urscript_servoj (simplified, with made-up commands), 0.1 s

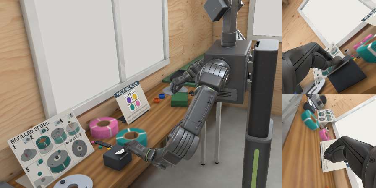R joints 38 92 -77 127 0 -7 48, 410 -296 179, 42 1 -91, 60 75 28, 0, tips 13 35 104, 20 42 105, 5 41 105, -8 35 51, -18 34 46. L joints 14 63 -72 101 -87 -56 143, 460 273 100, 80 -14 -58, -57 10 -82, 0, tips 12 -34 103, 19 -42 105, 5 -45 104, -8 -35 49, -18 -34 44. Torso joints 730. Base. Camera -133 1279 871, 41 -83 -38, -91 -42 -7
right: servoj([0.6716, 1.6108, -1.3397, 2.2089, 0.0079, -0.1255, 0.8432])
right: rq_move(255)
right: set_thumb([0.013, 0.035, 0.104])
right: set_index([0.020, 0.042, 0.105])
right: set_middle([0.005, 0.041, 0.105])
right: set_ring([-0.008, 0.035, 0.051])
right: set_little([-0.018, 0.034, 0.046])
left: servoj([0.2467, 1.0993, -1.2513, 1.7639, -1.5139, -0.9800, 2.4954])
left: rq_move(255)
left: set_thumb([0.012, -0.034, 0.103])
left: set_index([0.019, -0.042, 0.105])
left: set_middle([0.005, -0.045, 0.104])
left: set_ring([-0.008, -0.035, 0.049])
left: set_little([-0.018, -0.034, 0.044])
set_torso([0.730])
set_base([0.000, 0.000, 0.0000])

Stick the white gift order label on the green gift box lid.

right: servoj([0.6722, 1.6105, -1.3405, 2.2086, 0.0059, -0.1254, 0.8449])
right: set_thumb([0.013, 0.039, 0.103])
right: set_index([0.019, 0.039, 0.104])
right: set_middle([0.005, 0.039, 0.104])
left: servoj([0.2541, 1.1630, -1.2252, 1.8702, -1.4516, -0.9585, 2.4366])
left: set_thumb([0.013, -0.040, 0.102])
left: set_index([0.019, -0.041, 0.104])
left: set_middle([0.005, -0.043, 0.103])
set_base([0.000, 0.000, -0.0001])
